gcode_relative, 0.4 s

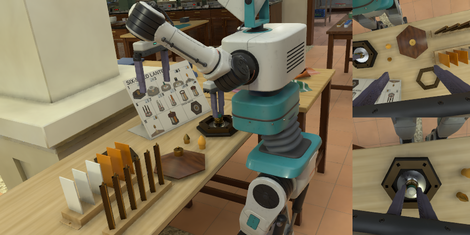R 321 -112 897, 1 0 -100, 20 98 0, 31. L 380 223 1140, 0 0 -100, 0 100 0, 128. Base. Camera -447 1132 1502, 59 -71 -38, -80 -59 -11

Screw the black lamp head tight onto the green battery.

T1 G91 G1 X0.0 Y0.0 Z10.9 A0.0 B0.0 C0.0 S39.9
